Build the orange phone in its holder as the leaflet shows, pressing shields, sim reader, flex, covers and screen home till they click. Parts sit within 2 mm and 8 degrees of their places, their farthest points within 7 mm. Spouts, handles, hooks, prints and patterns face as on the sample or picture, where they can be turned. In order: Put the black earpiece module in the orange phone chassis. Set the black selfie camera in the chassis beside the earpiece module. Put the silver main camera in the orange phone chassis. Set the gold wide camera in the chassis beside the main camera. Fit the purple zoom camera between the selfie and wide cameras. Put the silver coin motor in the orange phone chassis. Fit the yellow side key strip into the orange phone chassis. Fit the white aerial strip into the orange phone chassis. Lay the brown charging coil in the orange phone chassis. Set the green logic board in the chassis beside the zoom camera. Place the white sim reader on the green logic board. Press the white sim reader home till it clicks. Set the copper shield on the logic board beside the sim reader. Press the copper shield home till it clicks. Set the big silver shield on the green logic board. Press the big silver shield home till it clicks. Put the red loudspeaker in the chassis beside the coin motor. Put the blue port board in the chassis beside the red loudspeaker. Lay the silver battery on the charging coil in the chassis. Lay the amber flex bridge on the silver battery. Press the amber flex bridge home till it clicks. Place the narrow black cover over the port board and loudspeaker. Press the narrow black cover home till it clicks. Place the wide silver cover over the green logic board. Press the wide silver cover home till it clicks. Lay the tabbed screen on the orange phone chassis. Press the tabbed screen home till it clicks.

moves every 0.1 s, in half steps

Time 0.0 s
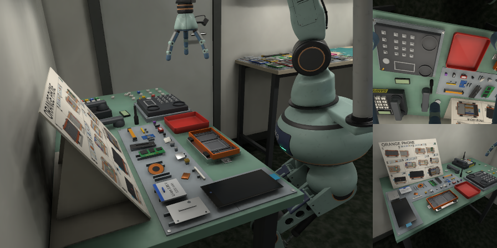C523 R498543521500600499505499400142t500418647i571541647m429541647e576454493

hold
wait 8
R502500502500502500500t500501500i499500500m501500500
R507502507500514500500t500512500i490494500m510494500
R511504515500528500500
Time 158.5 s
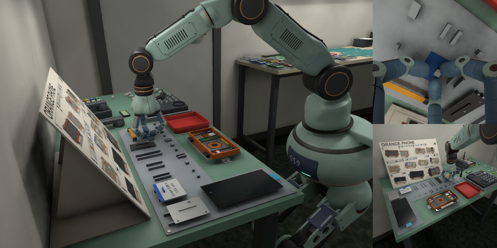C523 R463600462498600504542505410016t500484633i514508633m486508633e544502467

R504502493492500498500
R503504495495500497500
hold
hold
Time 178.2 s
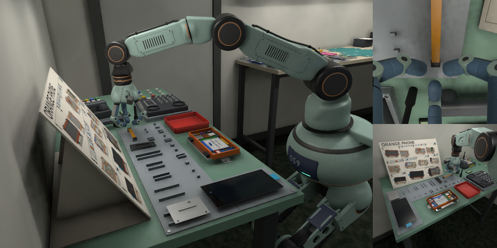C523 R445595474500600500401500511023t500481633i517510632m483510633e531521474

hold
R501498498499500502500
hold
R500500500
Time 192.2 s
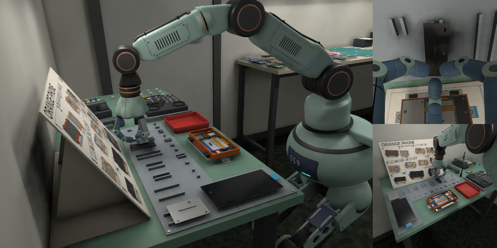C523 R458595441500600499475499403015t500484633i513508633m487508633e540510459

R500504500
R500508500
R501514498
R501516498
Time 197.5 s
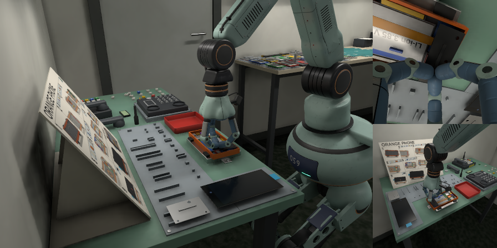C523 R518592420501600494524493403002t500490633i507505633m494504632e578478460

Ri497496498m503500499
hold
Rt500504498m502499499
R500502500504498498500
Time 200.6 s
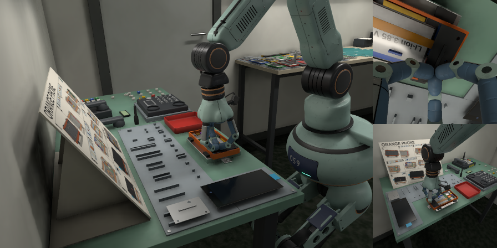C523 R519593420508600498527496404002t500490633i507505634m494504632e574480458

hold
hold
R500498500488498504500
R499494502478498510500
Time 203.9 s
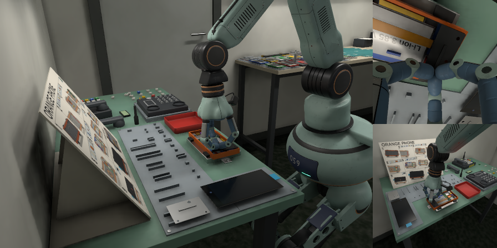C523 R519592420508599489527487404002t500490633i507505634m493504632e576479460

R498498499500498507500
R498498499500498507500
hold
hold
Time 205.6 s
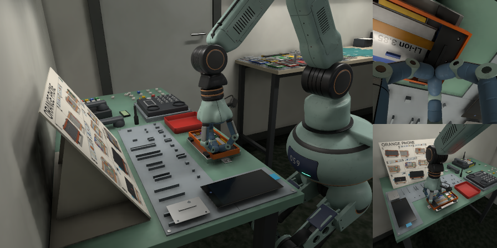C523 R519595420509599491528489405002t500490633i507505634m493504632e574480459

Rt500501499i499498498m501499499
Rt500499500i499500500m501500500
Rt500498500i502501500m498501500
Rt500496500i504502500m496502500
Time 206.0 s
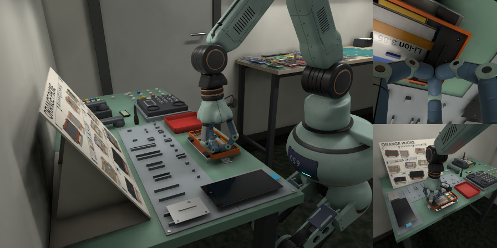C523 R519595420509599491528489405003t500489633i508506634m493504632e574480459

Ri505503499m495503500
Ri504501499
hold
hold
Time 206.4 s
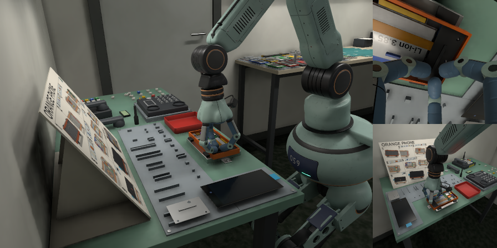C523 R519594420509599491528489405012t500486633i512507633m488507632e574480459

hold
hold
R502494501503510502500t500505500i496498500m504498500
R507490504506520501500
R513492506508524502500t500505500i496497500m504498500
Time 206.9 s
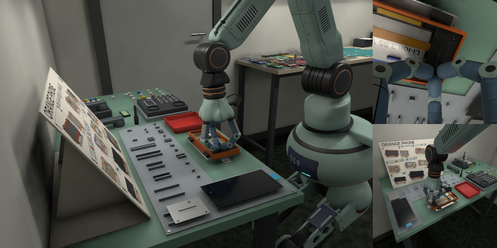C523 R520593421507600493518492402005t500490633i510506633m491505633e576479459

R514496508507526504500t500505500i496497500m504498500
R514498508507528504500t500505500i496497500m504498500
R512500507507530504500i495498500m504498500
R510504506506528506500t500503497i496498497m504498497
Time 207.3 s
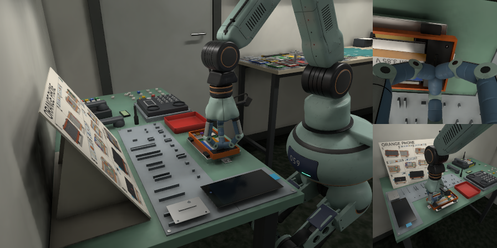C523 R523593423503600497497497400000t500493634i507504634m493504634e579478460

R507508504506524506500t500504497i495497496m505497496
R503508499503516502500
R501510498
R500510500
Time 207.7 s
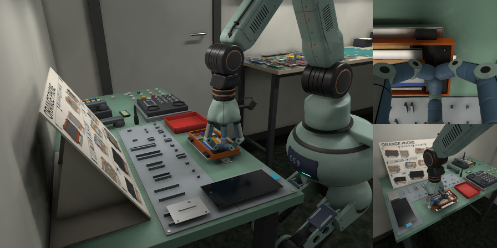C523 R523595423501600499487499401000t500493633i507504634m493504633e579478460

R502512501
R502516501
R500520500
Rm504497498
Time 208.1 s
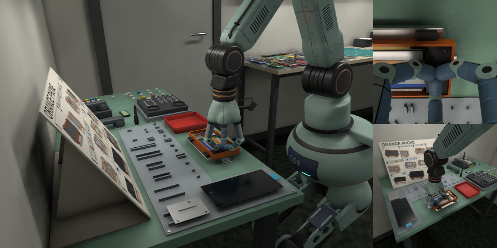C523 R523595423500600499487499401000t500493632i507505632m494504632e579478460

R500518500
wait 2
R500520500
R500522500
R500524500
R500526500
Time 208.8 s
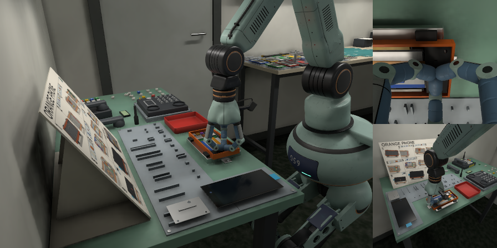C523 R523596423500600499487499401000t500493632i507505632m494504631e579478460

hold
hold
R500508500t500503500i496497499m503498500
R500492500t500498500i500499500m499500500
R497478493t500493500i504502500m494502500
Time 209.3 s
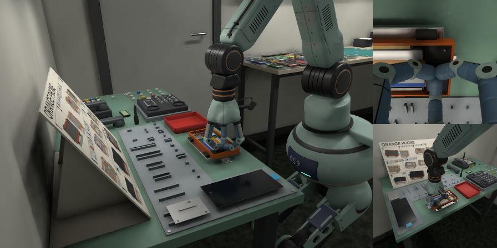C523 R523594423501600499487499401001t500492632i508504633m493505632e579478460

R491466480t500492500i506503500m493503500
R477474453
R464488429502500501500
R458498418
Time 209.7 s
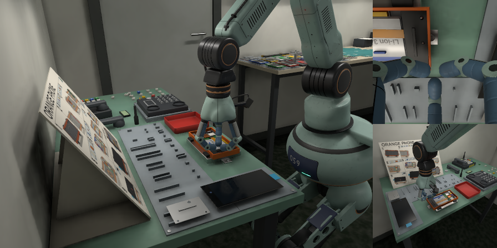C523 R518590414501600500487500401014t500485633i513507633m487507632e577480456

R456502415
R455502412
R456502410
R457500413
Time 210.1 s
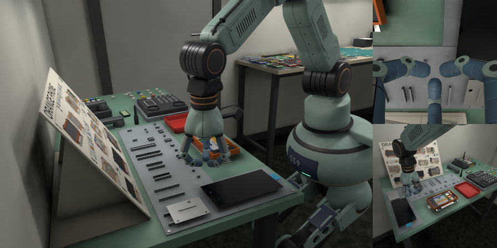C523 R508590392501600501488501401014t500485633i513508633m487507632e567489445

R456500415
R455502412
R455504412
R460506417
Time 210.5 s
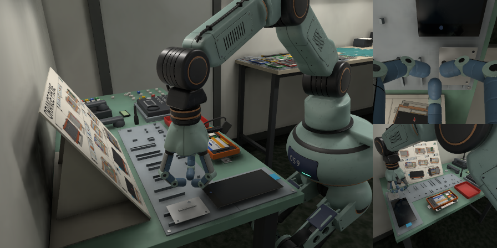C523 R499590375501600501488501401014t500485633i513508633m487507632e559503432

R463510426498500503500
R475520449
R489528477
R495520492
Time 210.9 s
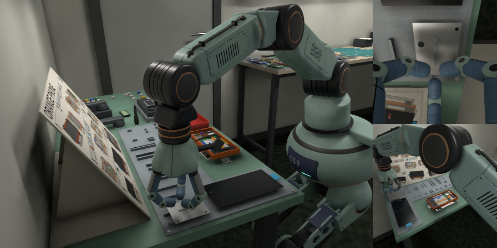C523 R494594364500600500488500401014t500485633i513508633m487507632e554516424

hold
hold
hold
R500504500
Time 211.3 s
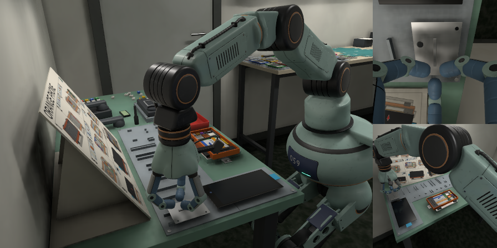C523 R494595364500600500488500401014t500485633i513508633m487507632e554517424

R500510500
R500514500
R502516501
R502514501
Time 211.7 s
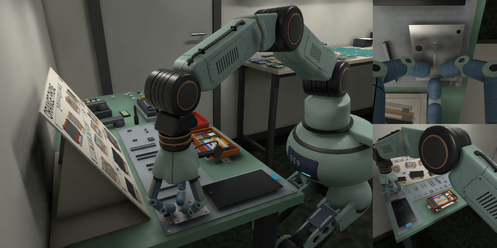C523 R494598364500600500488500401014t500485633i513508633m487507632e554517424

R500510500
hold
R500502500
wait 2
Rt500505500i496498500m504498500
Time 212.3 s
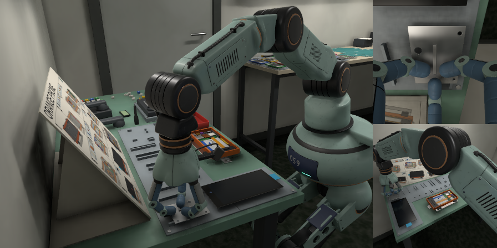C523 R494599364500600500488500401014t500485633i513507633m487507632e554518424

hold
Rt500505500i496498500m504498500
Rt500505500i496498500m504497500
Rt500499500i496497500m504497500
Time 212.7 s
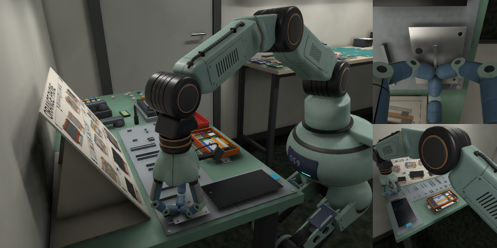C523 R494599364500600500488500401003t500491633i509506633m492504633e554518424

Rt500499500i500499500m504497500
Rt500502498i498499498m501500499
R500502500t500505498i496498497m503499497
hold
Rt500503498m502499498
R500490500i497497497
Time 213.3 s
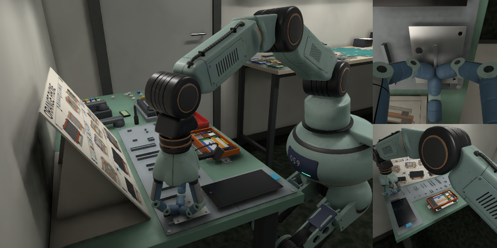C523 R494599364500600500488500401002t500491633i509506633m493504632e554518424

R501472503t500503498i496497497
R503458518m502499499
R507456546
R512468573499500502500
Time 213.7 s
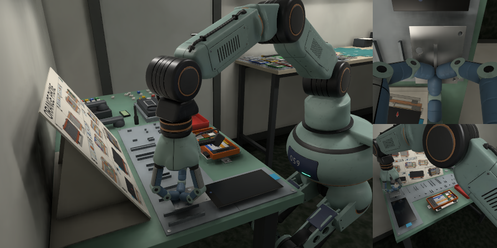C523 R495591368500600500488500401002t500491633i509506633m493504632e556511428

R513484590
R514496595499500502500
R514500595m502499498
R516498597501500503500m503499498
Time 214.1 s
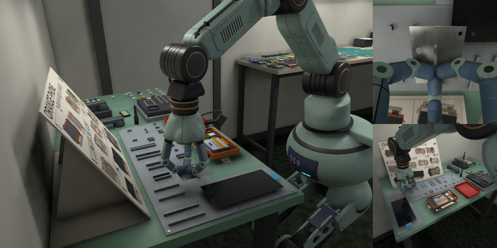C523 R497589386498600498488498401002t500491633i509506633m493504632e561495441

R514498595t500504498
R515500598t500503498m502499498
R514500595500500500500i496496497m503499498
R514500595499500502500t500504498
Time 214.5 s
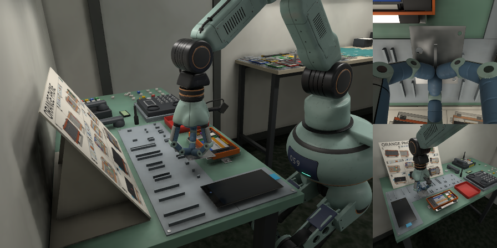C523 R500590408496600498488497401002t500491633i509506633m493504632e568486452

R514498595t500503498i497497497m502499498
R514498595501500503500m502499499
R514500595i497496497
R514500593i496496497m503499498
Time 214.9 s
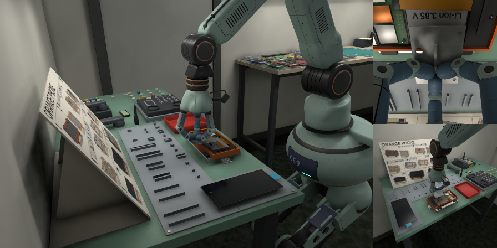C523 R504589432494600497488496401002t500491633i509506633m493504632e575479462

R512500587499500502500i496496496m503498498
R510506572i496496497m502499498
R509514547i497496497m502499499
R503516525502502501500
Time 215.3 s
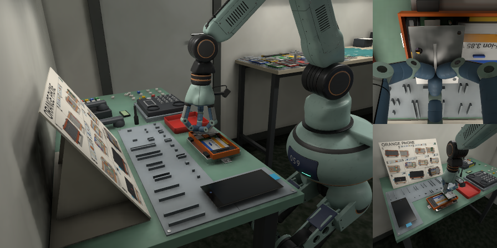C523 R506591447493600496488495401002t500491633i509506633m493504632e578477466

hold
hold
hold
R501502503501504498500
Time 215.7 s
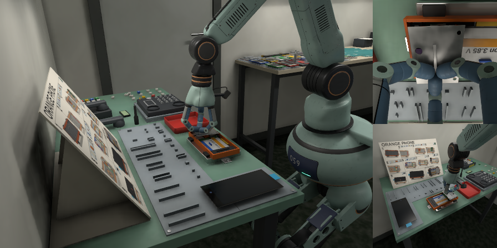C523 R506592448492600496487495401002t500491633i509506633m494504632e578477466

R501504503501506498500
hold
R500502500
hold
hold
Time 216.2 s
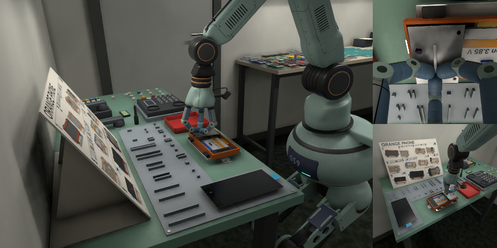C523 R506593449493600497485496401002t500491633i509506633m494504632e577477466

R500502500
R500504500
R502504501
hold
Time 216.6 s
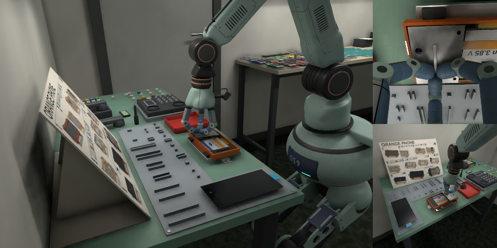C523 R506593449493600497485496401002t500491633i509506633m494504632e577477466

R502500501
R502500501m502500499
R502502501501500498500
R500506500501500494500
